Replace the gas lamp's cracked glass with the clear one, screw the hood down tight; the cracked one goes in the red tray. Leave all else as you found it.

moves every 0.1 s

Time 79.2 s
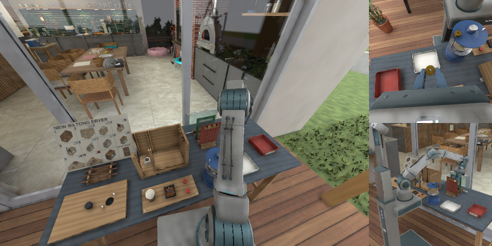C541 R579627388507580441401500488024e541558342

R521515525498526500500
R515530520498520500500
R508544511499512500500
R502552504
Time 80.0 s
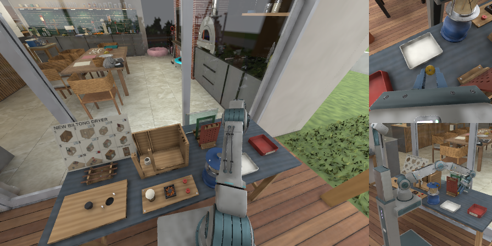C541 R585663395492579439401500512024e553587355

R500555499
R500553500
R500543501
R500531500
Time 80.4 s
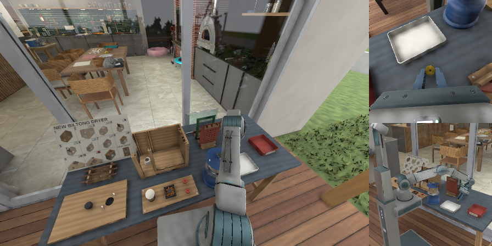C541 R585683395493579439401500512024e554599358

R500518500
R500511500
R500505500
hold
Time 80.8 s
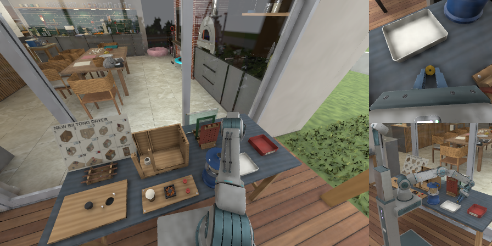C541 R585687395493579439401500512024e555603359

hold
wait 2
R500500500500500500516
hold
hold
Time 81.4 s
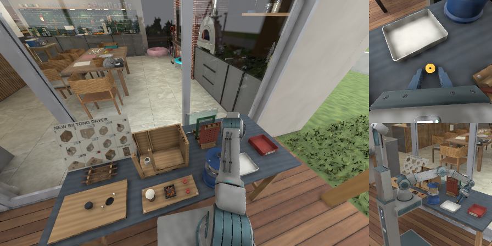C541 R585687395493579439401500512040e555602359

hold
hold
hold
R500489499501501500500
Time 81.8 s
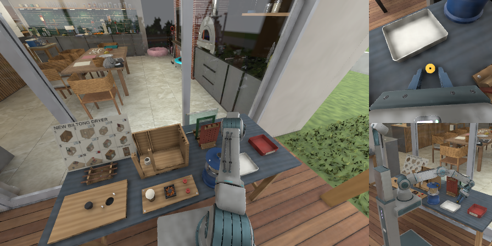C541 R585687395493579439401500512040e555602359

R500479499505501500500
R500469498515503498500
R500466497524506496503
R499457495528515493500
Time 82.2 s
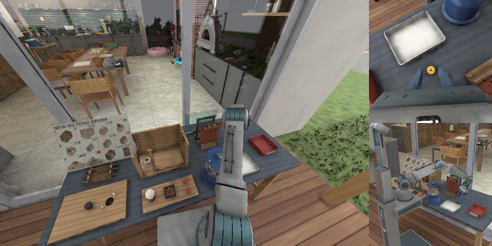C541 R585677394492589455401500517041e553581353

R499449495526526492500
R495448490519539492500
R488454483511550494500
R483460476505556496500e473458465
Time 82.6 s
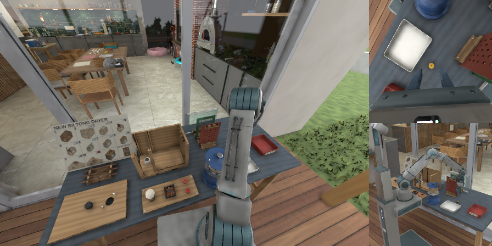C541 R582657390490599487422500563043e546553336

R480463471502558497500
R480464469501558497500
R480464468500558497500
R480465468500558496500
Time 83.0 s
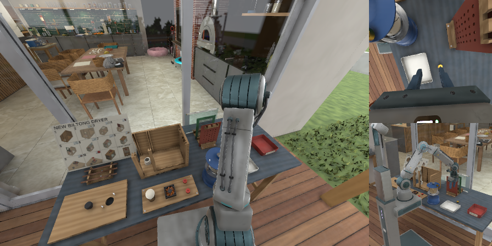C541 R574642377489599499493500600043e534538319

R480466467499558496500
R479472465498556497500
R480479465497553498500
R479486465497551498500
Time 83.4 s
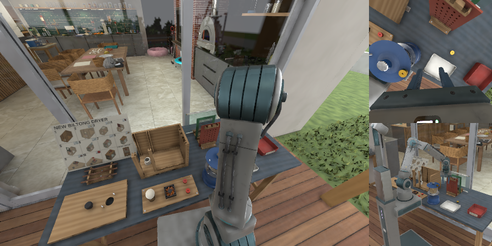C541 R566631363496600504566500576043e526527298

R479491465497548498500
R480495466497545499500
R484497472497536499500
R488499480497526500500
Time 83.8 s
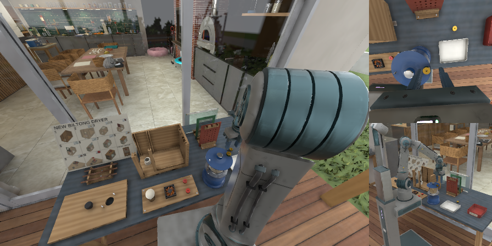C541 R558628350500600501597500524043e531523280

R493500490498514500500
hold
R500499500500501500500
R500499500
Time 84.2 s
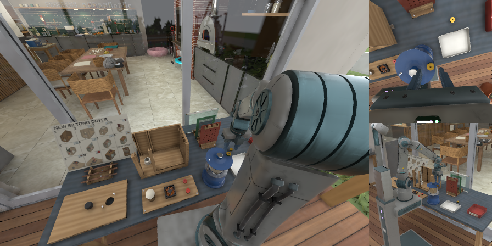C541 R556628347500600500599500512043e533523276

hold
R500501500500501500497
R500503500500507500497
R500505500500513500500
